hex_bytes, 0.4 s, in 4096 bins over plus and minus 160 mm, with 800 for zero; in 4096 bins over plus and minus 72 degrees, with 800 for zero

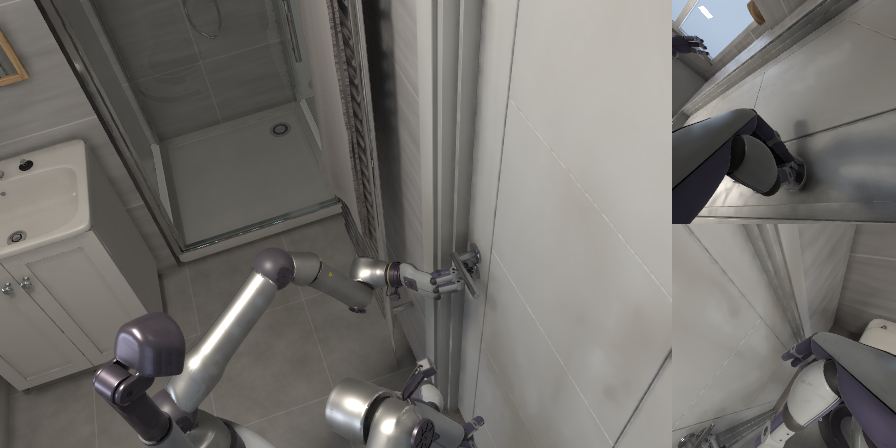R 60 969 427, 20 62 76, 58 55 -60, 106, tips 16 -12 136, 28 115 137, 6 116 138, -18 116 134. L 153 1285 874, 95 0 30, -28 37 89, 4, tips 15 -39 136, 23 -58 138, 5 -63 138, -12 -56 134. Camera 2215, -10 77 64, 99 12 0

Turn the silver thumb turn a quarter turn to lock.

8008008008008008000008008008008008008008008008008008008007F17E9807801800440FFF8008008008008008008008157F9800800800
